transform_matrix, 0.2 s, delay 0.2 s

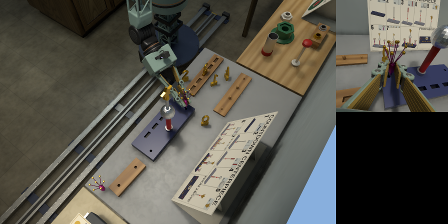R 640 -685 94, 83 -24 -51, -27 -96 0, 16. Base. Camera 980 -1179 1077, -32 36 -87, 79 61 -4
matrix: 0.491 -0.273 0.828 0.640 -0.137 -0.962 -0.236 -0.685 0.860 0.002 -0.510 0.094; gripper: 0.016
base: 0.000 0.000 0.000

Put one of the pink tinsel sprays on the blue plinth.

matrix: 0.490 -0.259 0.832 0.642 -0.139 -0.966 -0.219 -0.682 0.860 -0.008 -0.510 0.084; gripper: 0.000
